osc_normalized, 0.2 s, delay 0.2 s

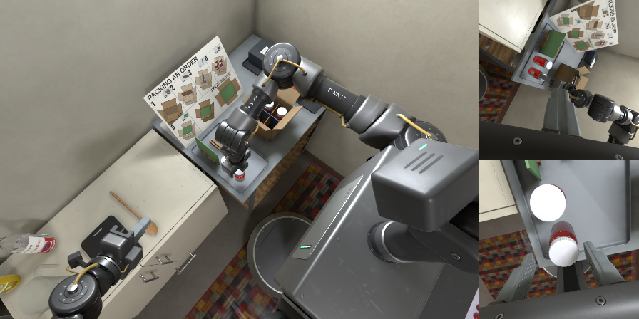R 451 -52 126, 0 0 -100, -3 -100 0, 65. L 470 277 417, 29 -71 -64, 24 -59 77, 0. Base. Camera 231 168 1036, 24 -26 -93, -77 -63 -2

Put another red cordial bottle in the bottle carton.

[-0.003, -0.001, -0.019, 0.000, 0.000, 0.000, -0.18, 0.000, 0.000, 0.000, 0.000, 0.000, 0.000, 1.00, 0.000, 0.000, 0.000]
